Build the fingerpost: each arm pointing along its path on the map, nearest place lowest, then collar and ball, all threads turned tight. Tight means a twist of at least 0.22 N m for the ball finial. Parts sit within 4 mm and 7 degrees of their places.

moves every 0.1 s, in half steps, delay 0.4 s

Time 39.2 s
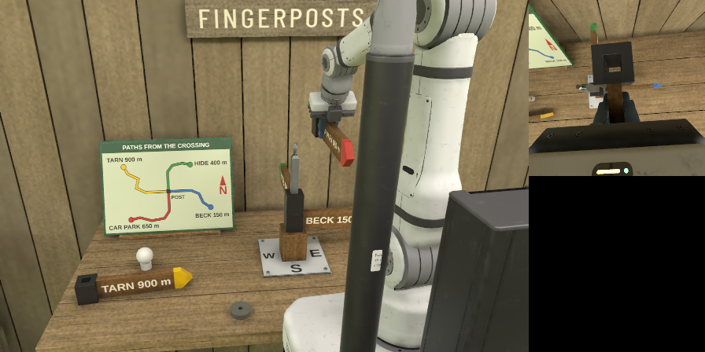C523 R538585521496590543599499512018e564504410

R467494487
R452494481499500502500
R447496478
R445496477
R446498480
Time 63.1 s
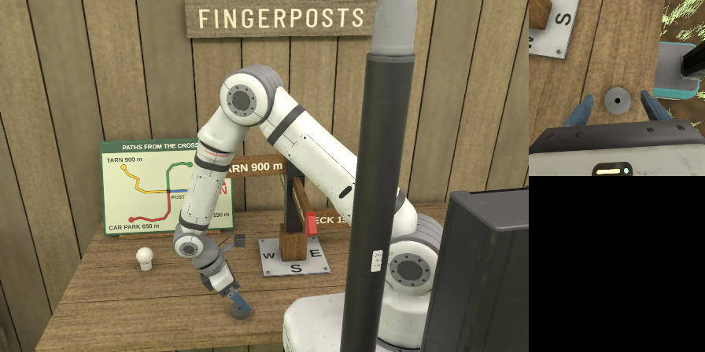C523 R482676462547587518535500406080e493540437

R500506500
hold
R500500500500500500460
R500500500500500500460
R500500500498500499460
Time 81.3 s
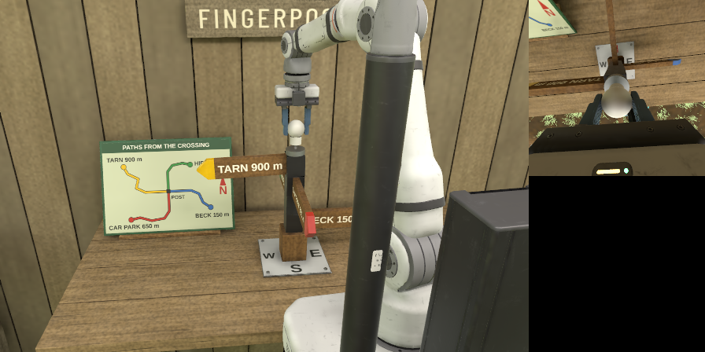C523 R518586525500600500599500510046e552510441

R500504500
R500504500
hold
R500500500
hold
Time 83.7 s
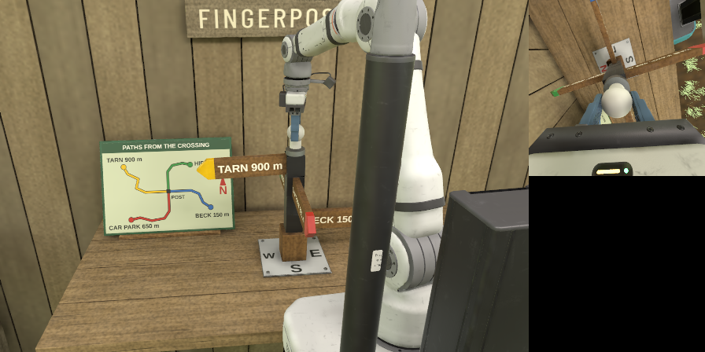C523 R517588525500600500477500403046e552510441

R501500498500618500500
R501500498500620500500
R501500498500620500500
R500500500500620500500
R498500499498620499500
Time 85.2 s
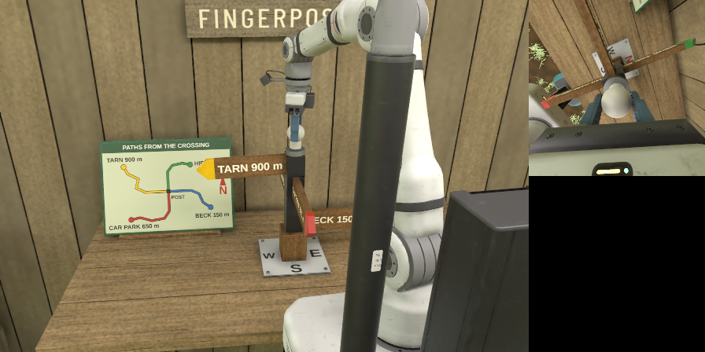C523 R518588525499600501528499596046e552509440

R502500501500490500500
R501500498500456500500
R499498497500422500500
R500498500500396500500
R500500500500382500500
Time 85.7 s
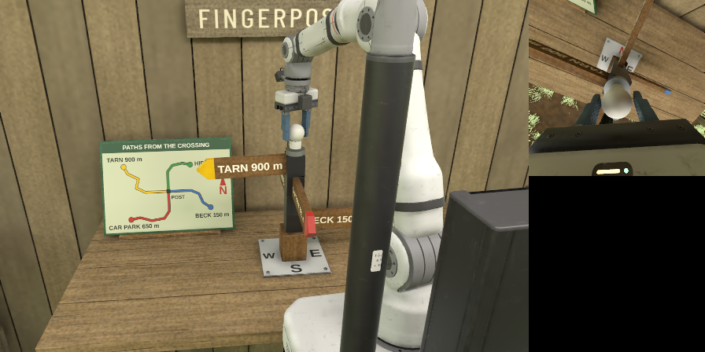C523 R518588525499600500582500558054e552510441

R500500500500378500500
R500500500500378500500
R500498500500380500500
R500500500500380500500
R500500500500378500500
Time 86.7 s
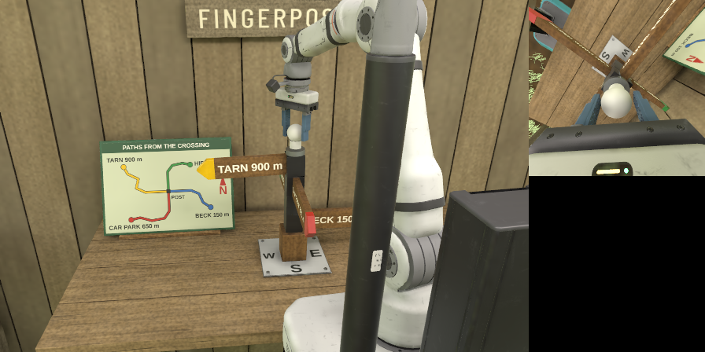C523 R518588525500600500419500558054e552510441

R500498500500378500500
R500498500500380500500
R500500500500380500500
R500500500500380500500
R500500500500378500500
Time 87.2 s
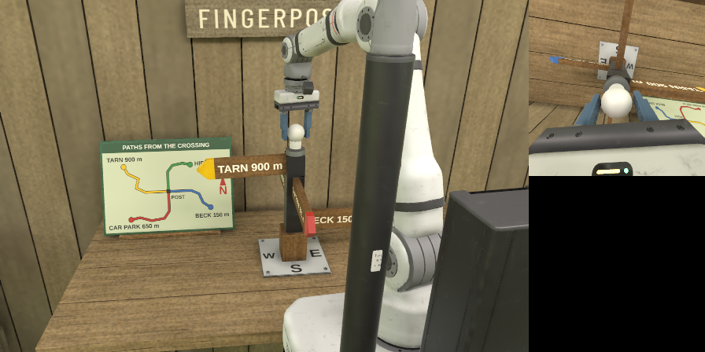C523 R518588525500600500406500466054e552510441

R500500500500378500500
R500500500500380500500
R501500498500380500500
R501500498500378500500
R500500500500378500500
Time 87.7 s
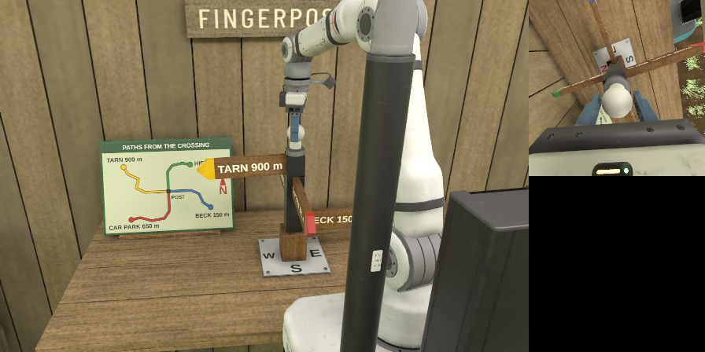C523 R518588525500600500496500400054e552510441

R500498500502380501500
R500498500502380501500
R500498500500386500500
R500500500500422500500
R500502500500462500500
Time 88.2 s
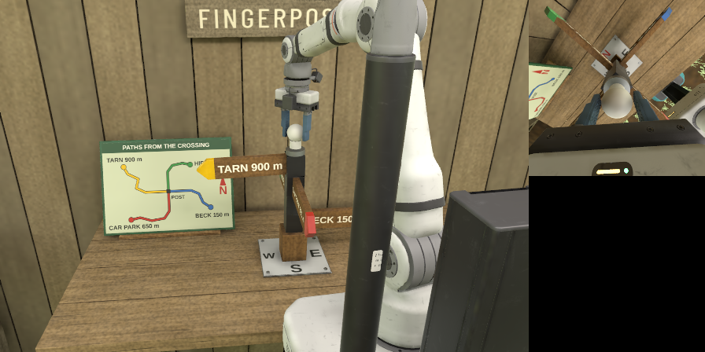C523 R518588525500600500581500441054e552510441

R501500498500488500500
R500498500500496500500
hold
hold
R500500500500522500487
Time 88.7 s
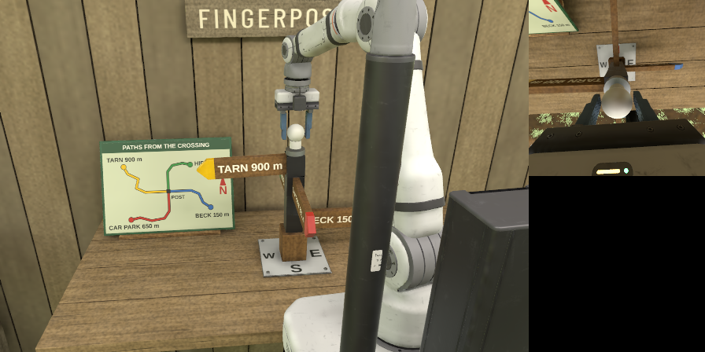C523 R518588525500600500599500515054e552510441

R500500500500548500500
R500500500500582500500
R501500498500606500500
R498500499500618500500
R498500499500620500500
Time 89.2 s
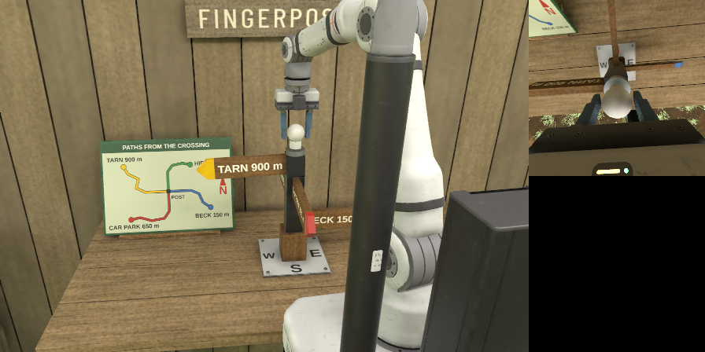C523 R518588525500600500600500507052e552510441

R498500499500620500494
R498500499500622500500
R498500499499622502500
R498500499499620502500
R498500499500620500500
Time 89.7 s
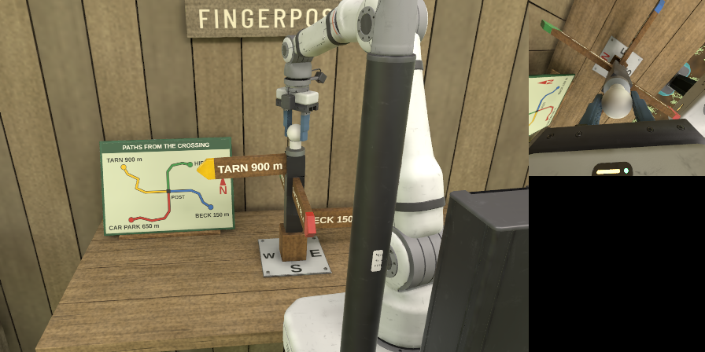C523 R518588525500600501563501422046e552510441

R498500499498622499500
R498500499498622499500
R497500501500620500500
R499500502499620502500
R499500502499622502500
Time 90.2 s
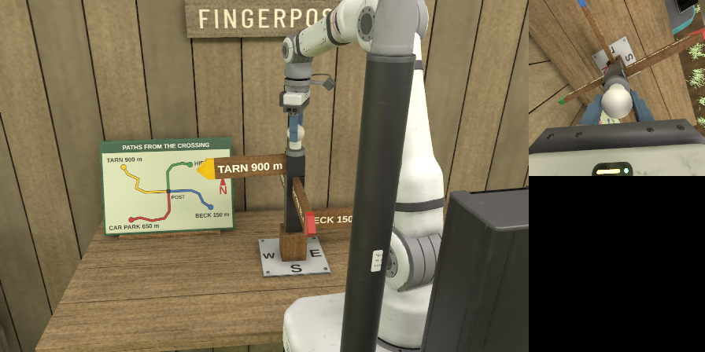C523 R518588525500600501462500408046e552509440

R499500502500622500500
R499500502500622500500
R499500502500620500500
R500500500500620500500
R500500500500622500500
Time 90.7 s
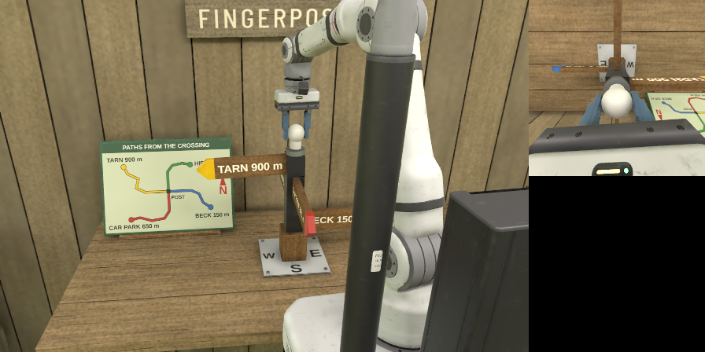C523 R518589525500600500400500491046e552510441

R500500500500622500500
R500500500500622500500
R500500500500620500500
R500500500500620500500
R500500500500622500500
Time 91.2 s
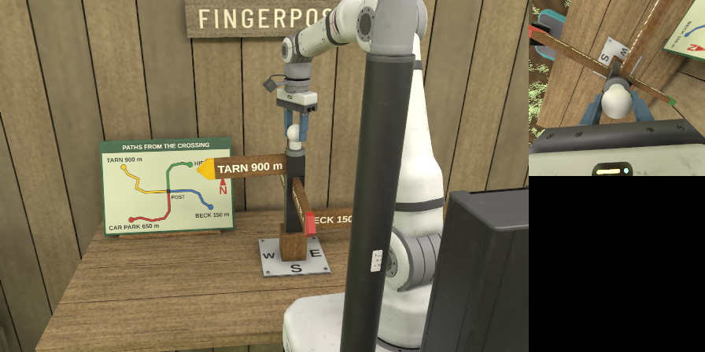C523 R518589525500600500445500583046e552510441

R500500500500622500500
R500500500500614500510
R501500498500578500508
R501500498500536500500
R500500500500492500500
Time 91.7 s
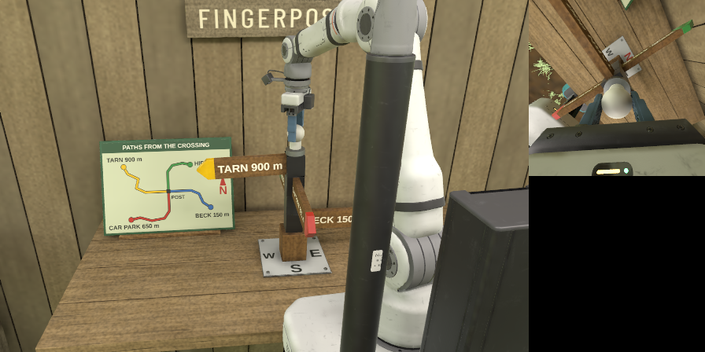C523 R518589525500600500547500588046e552510441

R500498500500456500500
R500500500500420500500
R500500500500394500500
R500500500500382500500
R500498500500380500500
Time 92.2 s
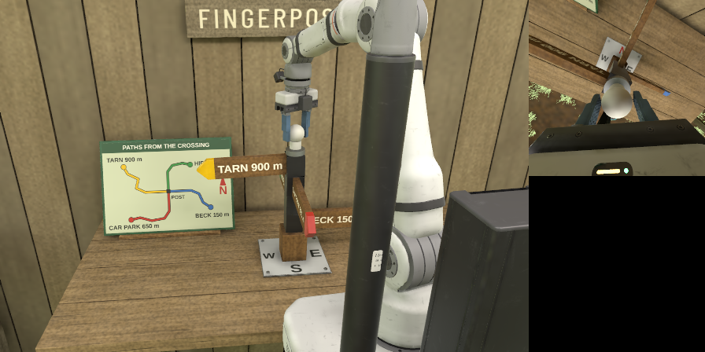C523 R518589525500600501580500560054e552510441

R500498500500380500500
R500500500500378500500
R500500500500378500500
R500500500500380500500
R501498498500380500500
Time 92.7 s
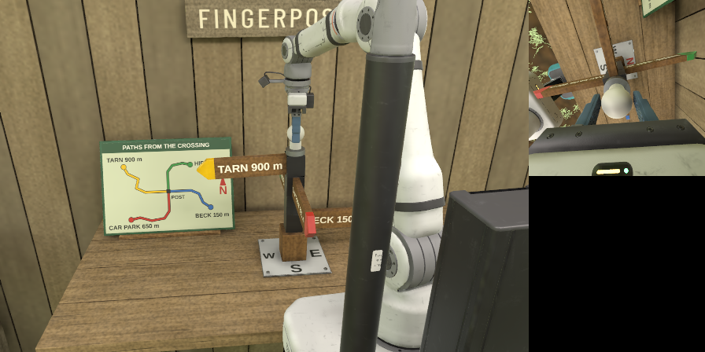C523 R518589525500600500492500600054e552510441

R500500500500378500500
R500500500500378500500
R500500500500380500500
R500500500500380500500
R500500500500380500500
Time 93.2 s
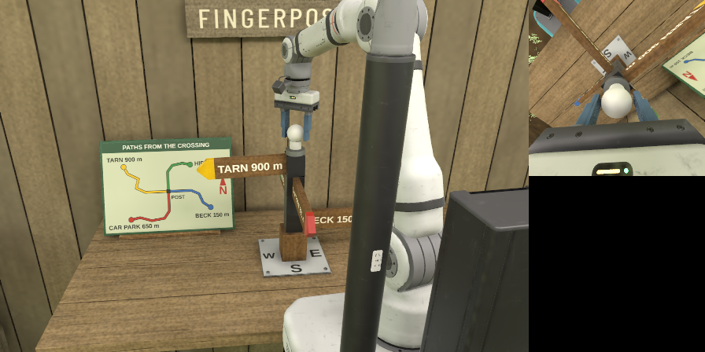C523 R518589525500600500413499550054e552510441

R500500500500378500500
R501500498500378500500
R501498498500380500500
R500498500500380500500
R500500500500380500500
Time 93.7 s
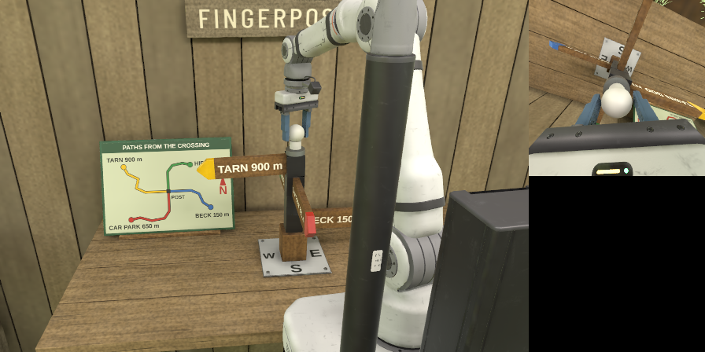C523 R518589525500600500422500438054e552510441

R500500500500378500500
R500500500502378501500
R500500500502380501500
R500500500500380500500
R500498500500378500500
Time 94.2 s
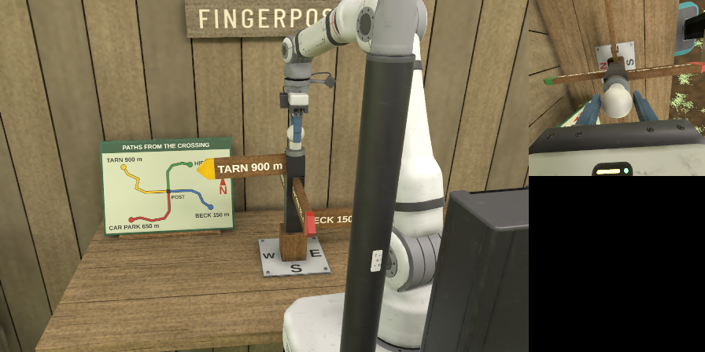C523 R518589525500600500507500400054e552510441

R500500500500378500500
R501500498500386500500
R500500500500422500500
R500500500500462500500
R500500500502488501500
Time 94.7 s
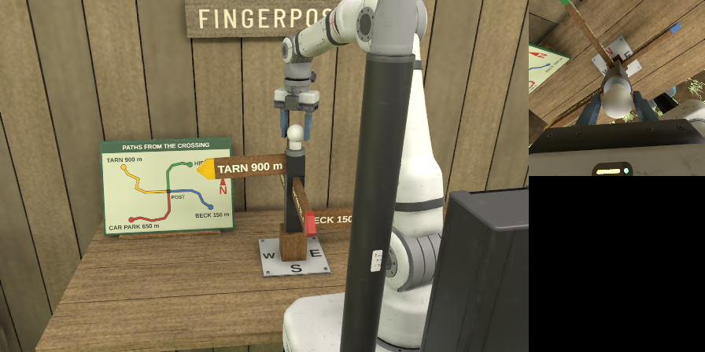C523 R518589525499600500595501470054e552510441

hold
R500498500500500500500
hold
hold
R501500498500522500487
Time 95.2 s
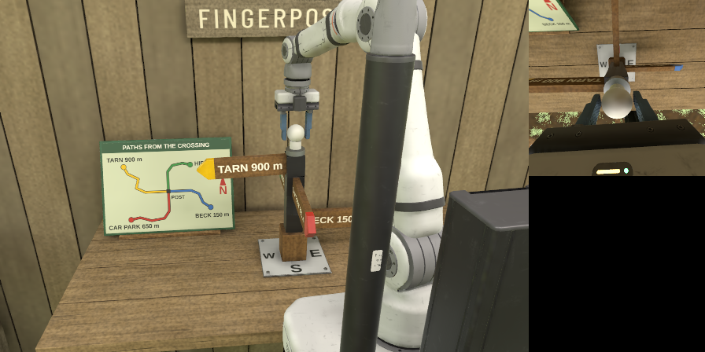C523 R518589525499600501598501517054e552510441

R501500498500548500500
R500500500500580500500
R500500500500604500500
R500500500500618500500
R500500500500622500500
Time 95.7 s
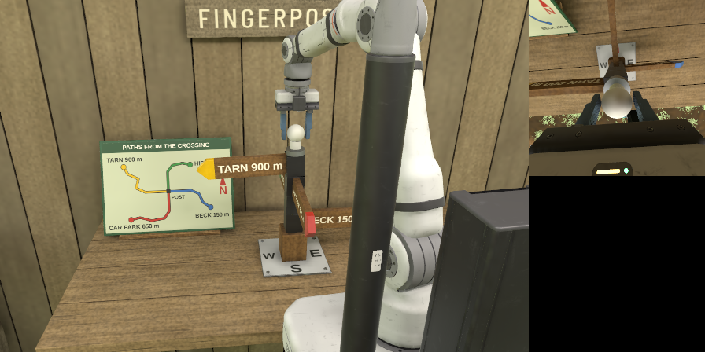C523 R518589525500600500600500507054e552510441

R500500500500622500494
R500500500500622500500
R500500500500620500500
R500500500500620500500
R500500500500622500500
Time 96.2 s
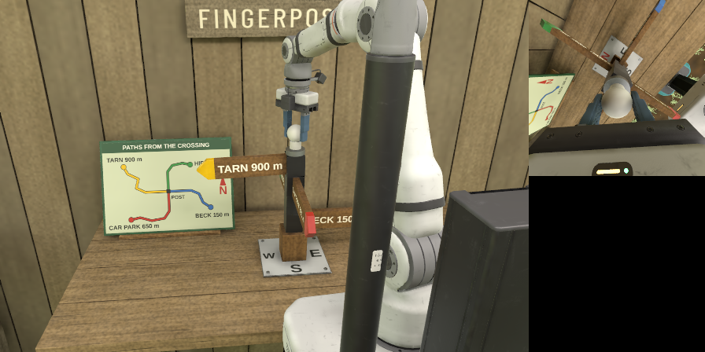C523 R518589525499600500563501423046e552510441

R500500500499622502500
R500500500499620502500
R500500500500620500500
R500500500497622501500
R500500500497622501500
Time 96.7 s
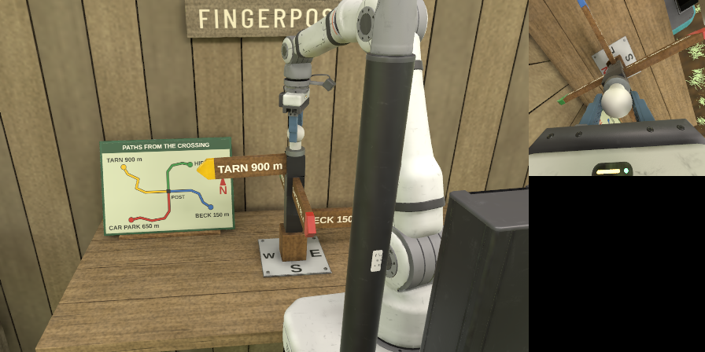C523 R518589525500600501472501404046e552510441

R500500500499622502500
R500500500500620500500
R500500500500620500500
R500500500500622500500
R500500500500622500500
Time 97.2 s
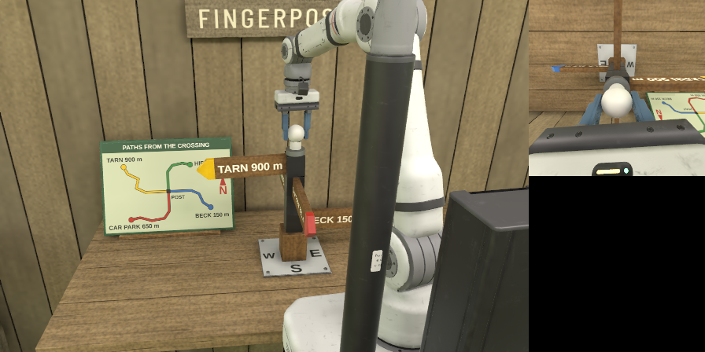C523 R518589525500600500400500490046e552510441

R500500500500620500500
R500500500500620500500
R500500500500622500500
R500500500500622500500
R500500500500622500500
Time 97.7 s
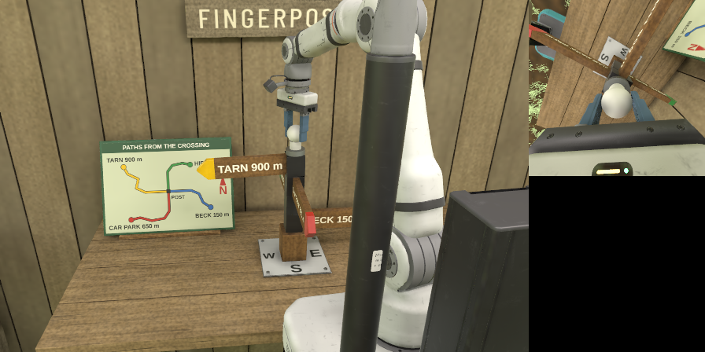C523 R518589525500600500444500583046e552510441

R500500500500620500500
R500500500500614500510
R500500500500578500508
R500500500500536500500
R500500500500492500500
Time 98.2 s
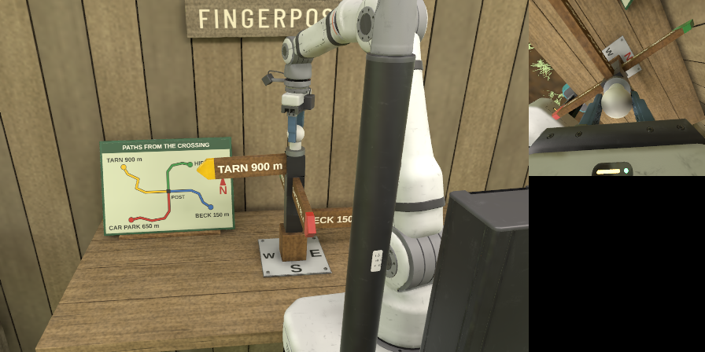C523 R518589525499600500547500588046e552510441

R500498500500456500500
R500498500500420500500
R500500500500394500500
R500500500500382500500
R500500500500380500500
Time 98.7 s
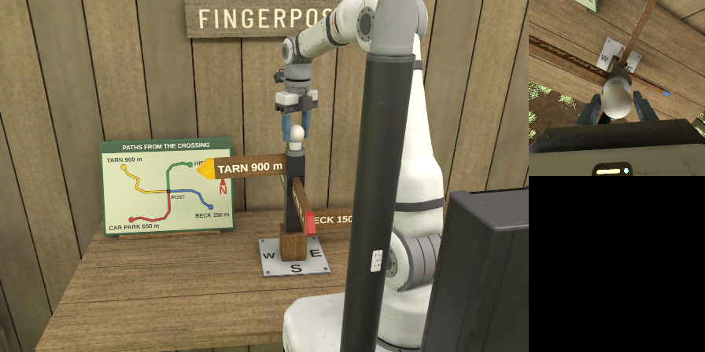C523 R518589525499600500577500564054e552510441

R500500500500380500500
R500500500500378500500
R500500500500378500500
R500500500500380500500
R500500500500380500500
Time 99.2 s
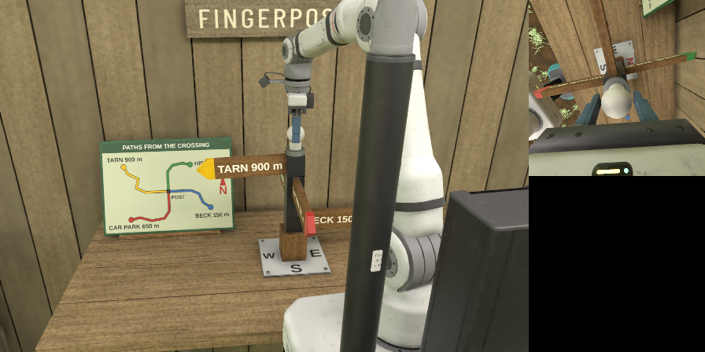C523 R518589525500600500492500600054e552510441

R500498500500380500500
R501498498500378500500
R501500498500378500500
R500500500500380500500
R500500500500380500500
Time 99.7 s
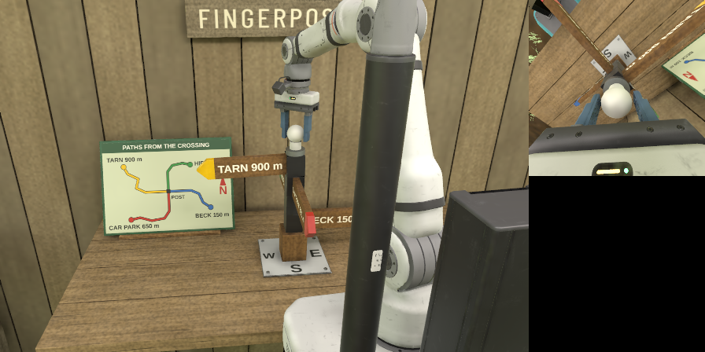C523 R518589525500600500408500540054e552510441

R500500500500378500500
R500500500500378500500
R500498500500380500500
R500500500500380500500
R500500500500380500500
